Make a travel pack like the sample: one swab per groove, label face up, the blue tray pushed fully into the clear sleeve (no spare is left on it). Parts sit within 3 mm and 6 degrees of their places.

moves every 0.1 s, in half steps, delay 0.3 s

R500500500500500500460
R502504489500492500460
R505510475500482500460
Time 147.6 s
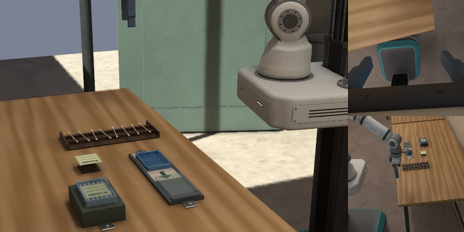C519 R467570653499600500478500598110e549469649

R510518450500466500460
R516526430500450500460
R520532413500442500460
R520538406500440500460
R520540403500440500460
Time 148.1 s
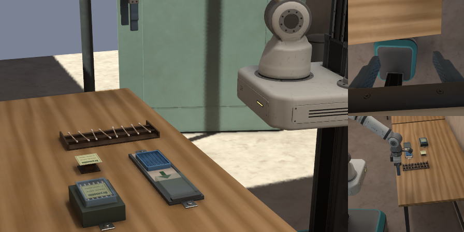C519 R468573646499600500461500592080e549469648

R523540404499440498460
R521542405497440499464
R521544405497440499500
R521546405500440500500
R520546406500440500500
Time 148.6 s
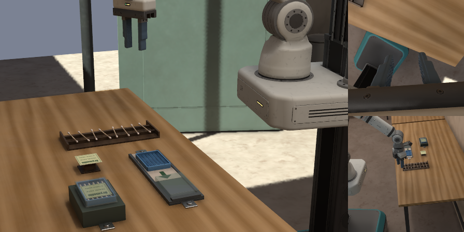C519 R474583621500600501419499559035e547470641

R519548409497440499500
R519550409497440499500
R520554413500440500500
R519560416500438500500
R515558431497444499500
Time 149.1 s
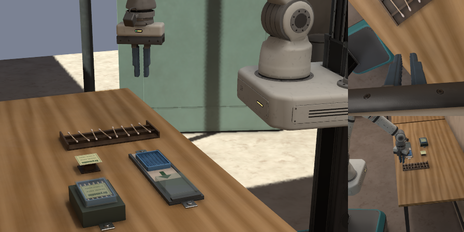C519 R479595597500600500400500508012e540474630

R510552450497456499500
R506540472498470501500
R504528488500482500500
R502514496500492500500
hold
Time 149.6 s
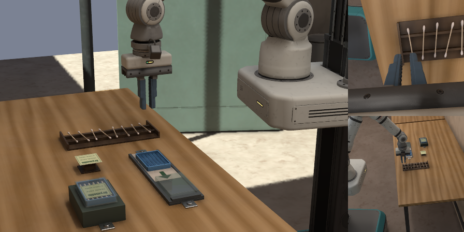C519 R483610579500600500408500461012e533481617

hold
hold
hold
R494508502
R489516502
R487526502
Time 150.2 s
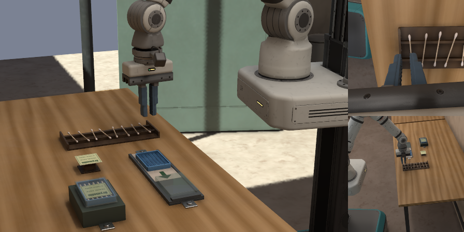C519 R483612578500600500410500456012e531483614

R489532502500498500500
R494530502
R497522499
R500512500
R500506500
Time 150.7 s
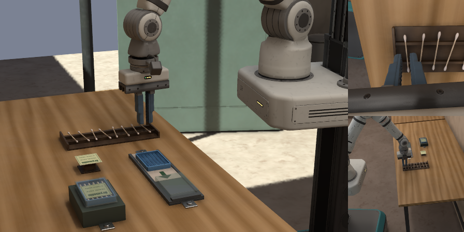C519 R481618579500600500411500455012e527486612

hold
hold
R500500500500500500497
hold
R500500500500500500497
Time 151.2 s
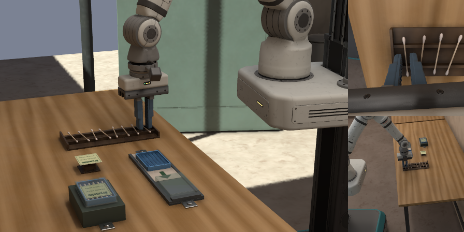C519 R481621579500600500411500455012e525488611

hold
R502498499500500500497
R503488491
R506476477
R512470452500502500500
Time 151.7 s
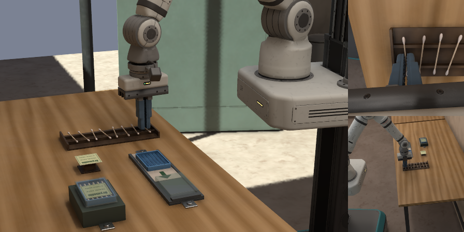C519 R480621579500600500411500455002e525488611

R517472431500504500500
R520476413500506500500
R522482406
R523490404499504498500
R523496404499504498500
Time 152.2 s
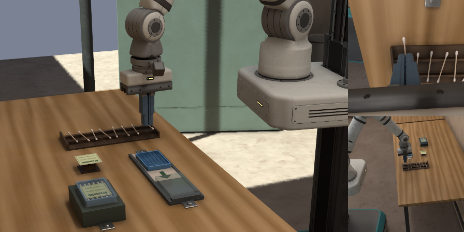C519 R483615567500600500410500457001e529487608

R523500404500506500500
R524504408
R520512425498504501500
R513516444
R507516467
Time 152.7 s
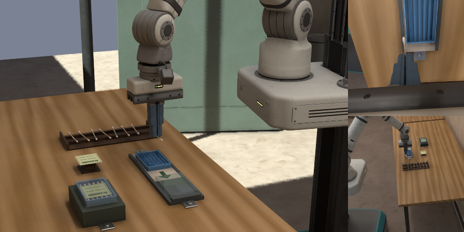C519 R490613542500600501408500461001e532491597

R505514485
R501508497
hold
hold
hold
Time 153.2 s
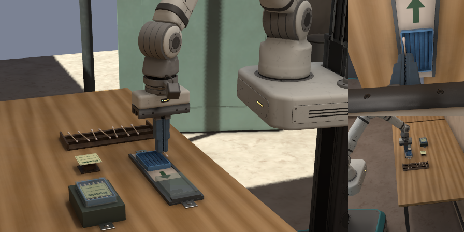C519 R492617532500600500408500462001e533497589

R500508500
R502516499
R502516499
R500508500500502500511
hold
R500500500500500500500
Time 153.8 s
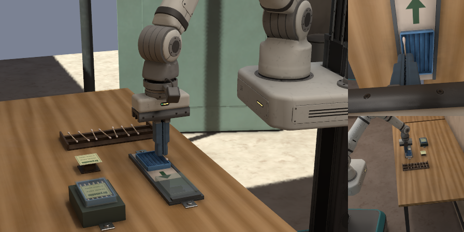C519 R492619532500600500408500462001e532498588

hold
R500498500
R495490510
R489480524500502500500
R483478547
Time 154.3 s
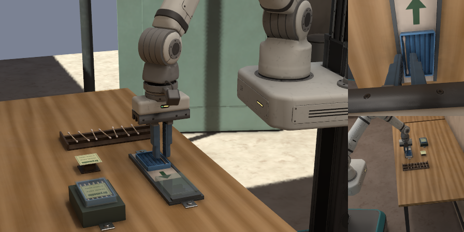C519 R492619532500600500407500462012e532499587

R476480566500502500500
R470486582500504500500
R467490588
R465494590500504500500
R465496590
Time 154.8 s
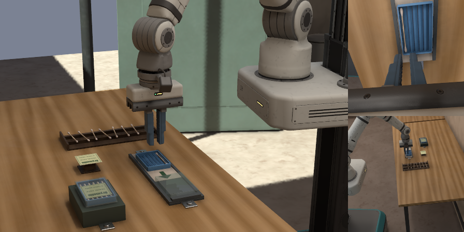C519 R489616540500600500407500463012e531494593

R467502588502504499500
R469506585
R474508570
R480510554501502502500
R489510534
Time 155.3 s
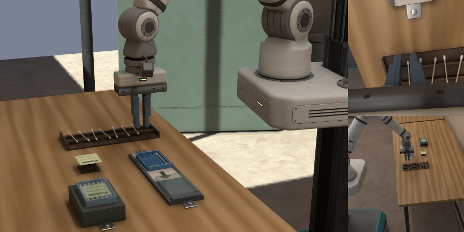C519 R479615565500600500406500467012e527489606

R493510519
hold
hold
hold
hold
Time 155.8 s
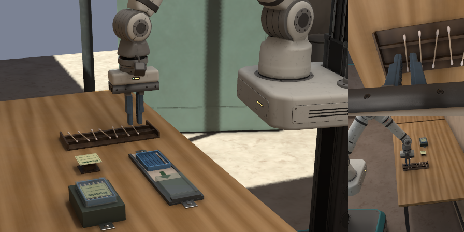C519 R475617576500600500405500468012e524488611

R499512498
R501522497
R502520499
R501510502
hold
R500500500
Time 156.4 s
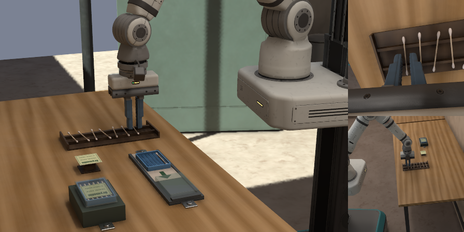C519 R475620575500600500405500468012e523490610

R499500498500500500497
hold
R500500500
R501500502500500500497
hold
R500498500
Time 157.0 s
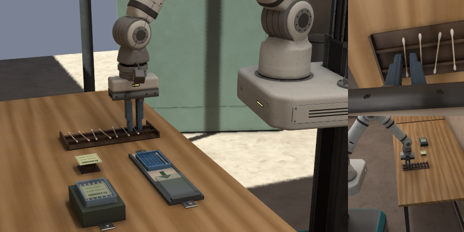C519 R475621576500600500405500468008e522490610

R501496497
R503488491500500500497
R507478478
R515474454500498500500
R524476431
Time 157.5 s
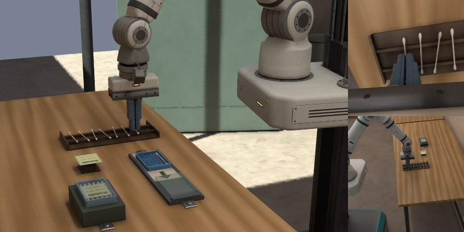C519 R475621576500600500405500468001e522490610

R529482417500496500500
R529488409
R531494408499496498500
R531500405
R531506408500496500500
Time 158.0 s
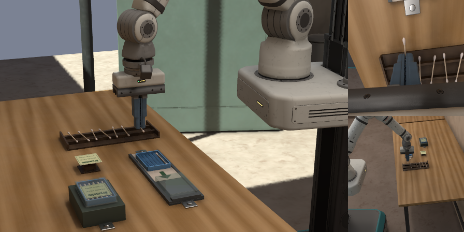C519 R480615562499600500406500466001e527489605

R531510413
R524516427
R517520446497498499500
R509520470
R506514487
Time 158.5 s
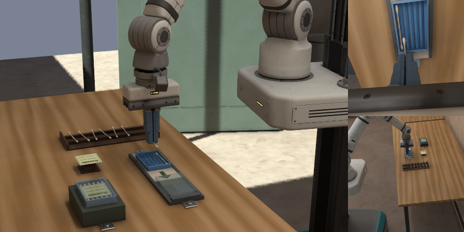C519 R488615538500600501407500463001e531495592

R502506496500500500500
hold
hold
hold
R501500502500500500511
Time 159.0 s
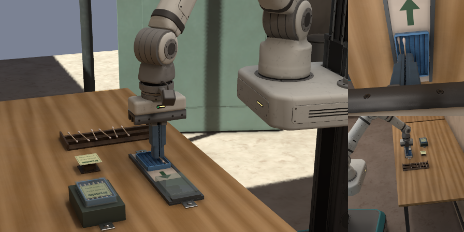C519 R490619531500600500407500463001e531500587

hold
hold
hold
R497492507
R490482518
R478476543500502500500
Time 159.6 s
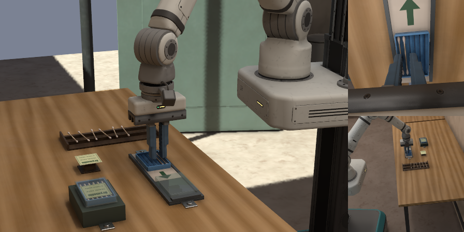C519 R490619531500600500407500463012e531500587

R465478571
R455484592500502500500
R451488601500502500500
R451494604
R449500605500502500500
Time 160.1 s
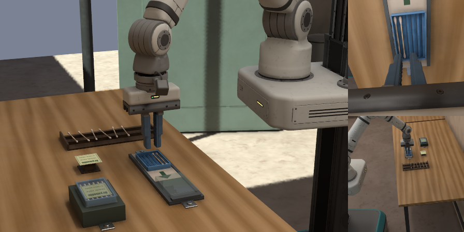C519 R486616539500600500407500463012e530496593

R454506594
R464510576
R476512551
R485512529501502502500
R493510514
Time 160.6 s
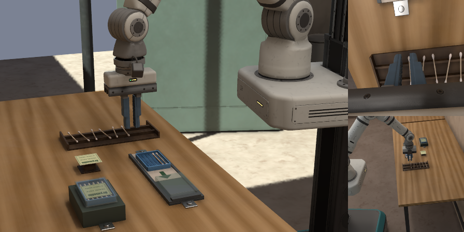C519 R473615565500600499406500465012e524491607

hold
hold
hold
R501510497
R499520498
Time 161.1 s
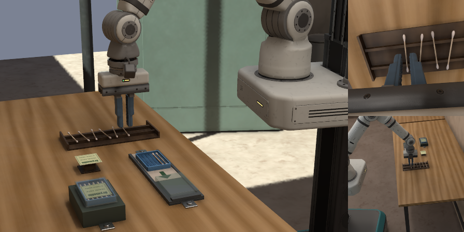C519 R469617573500600500406500466012e521491610

R500520500
R500510500
hold
R500500500
R500500500500498500497
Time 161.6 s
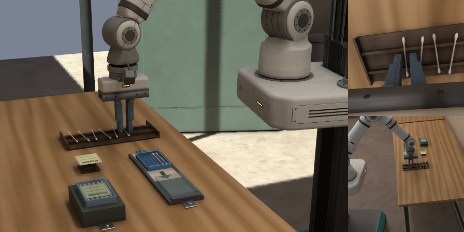C519 R469620573500600500406500466012e520493608

hold
hold
R500500500500500500497
hold
hold
R502498499
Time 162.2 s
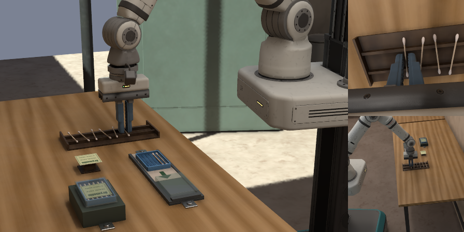C519 R469621573500600500406500465007e519493608

R505488492500500500497
R510478479
R519472456
R528476434
R536482419500498500500
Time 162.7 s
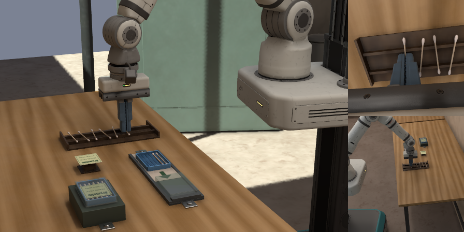C519 R470619572500600500406500465001e520493608

R537488414
R539494413500498500500
R540500412
R539506413499498498500
R536510417499498498500
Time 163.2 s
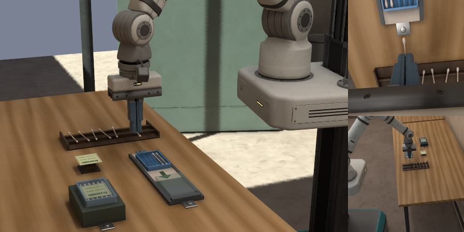C519 R478614553499600500407500464001e526492601

R531516430
R524520449500498500500
R513518472
R506514487
hold
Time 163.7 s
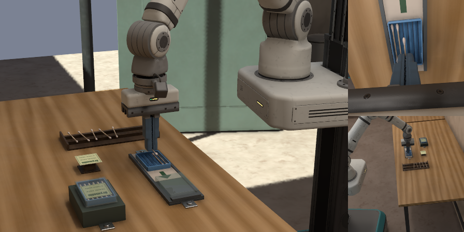C519 R487616534500600500407500463001e530498590

hold
hold
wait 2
R500500500500500500511
hold
hold
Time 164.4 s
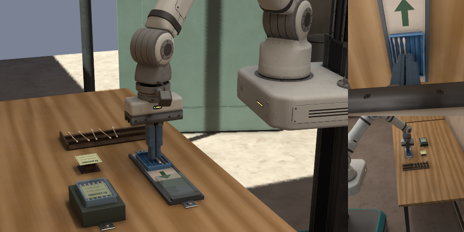C519 R489619530500600500407500462001e530501587

hold
hold
hold
R497494507
R491484515500502500500
R480478532500504500500
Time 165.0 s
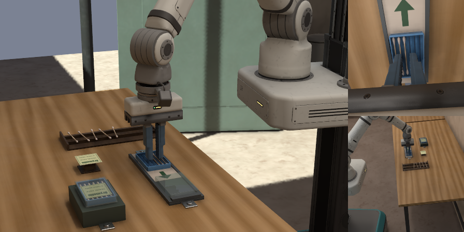C519 R489619530500600500407500462012e530501586

R467480552500506500500
R458484571500506500500
R454488580500506500500
R450490581500506500500
R451496582500508500500
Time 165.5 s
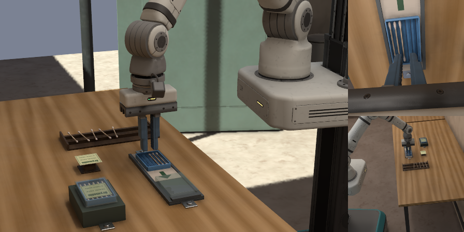C519 R485616536500600500407500465012e529498591

R451500582500508500500
R453504581501506502500
R456508572501506502500
R465510559500506500500
R476510540
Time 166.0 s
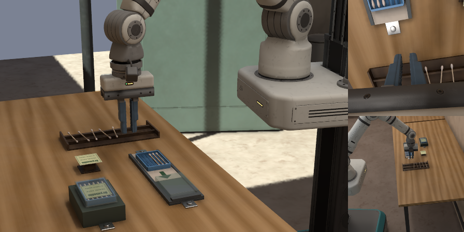C519 R472614557500600499404500471012e523493602

R486510523
R494508509
hold
hold
hold
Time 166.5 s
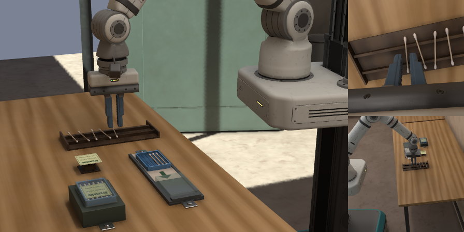C519 R464617570500600499403500474012e518494609

hold
R500510500
R501520502
R501520502
R500510500
hold
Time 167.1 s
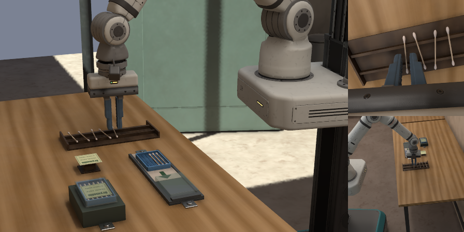C519 R463619571500600500403500474012e518494608

hold
R500500500500500500497
hold
hold
R500500500500500500497
hold
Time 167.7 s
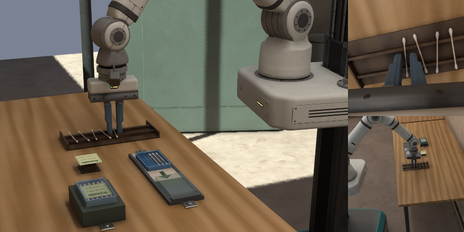C519 R463621571500600500403500474012e516496608

hold
R502498499
R506488491500500500497
R513478480500498500500
R525472458500496500500
R533474438500494500500
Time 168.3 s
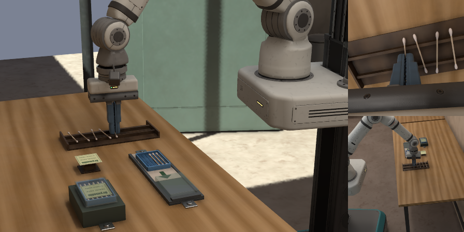C519 R463621571500600500403500474001e516496607

R542482422500494500500
R546488417500494500500
R549494413500492500500
R549498413500492500500
R548506416500494500500
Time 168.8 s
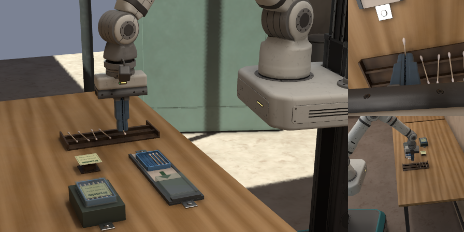C519 R469615561500600500404500471001e522494603

R543512419500494500500
R536516434500494500500
R528520451
R516518473497498499500
R508514487
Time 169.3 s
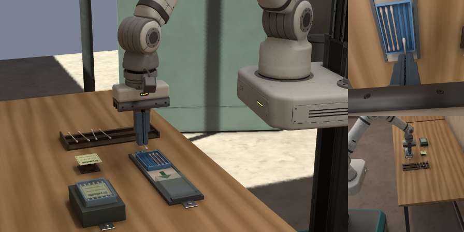C519 R482615539500600500406500465001e528498591

hold
R500502500
hold
hold
R500500500500500500511
